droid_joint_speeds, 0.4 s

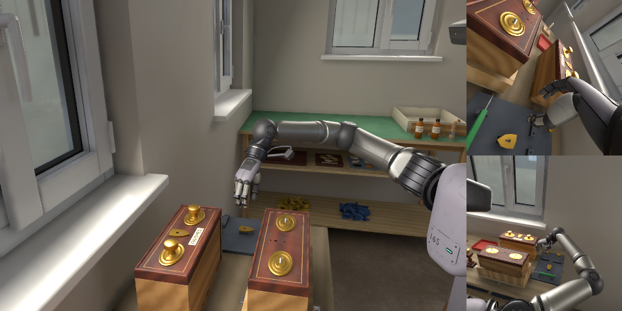R joints 116 76 73 95 -65 -66 -30, 500 -281 157, 0 0 -100, 70 72 0, 44, tips 13 11 105, 20 67 105, 5 68 105, -8 34 55. Torso joints 680. Base. Camera 676 578 603, -14 -93 -34, -99 15 0

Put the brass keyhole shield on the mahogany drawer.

[-0.39, -0.15, -0.05, -0.66, 0.47, -0.24, -1.29, 0.45, 0.000, 0.000, 0.000, 0.000, 0.000, 0.000, 0.000, 0.000, 0.000, 0.000, 0.000, 0.000, -0.001, 0.000, 0.000, 0.000]
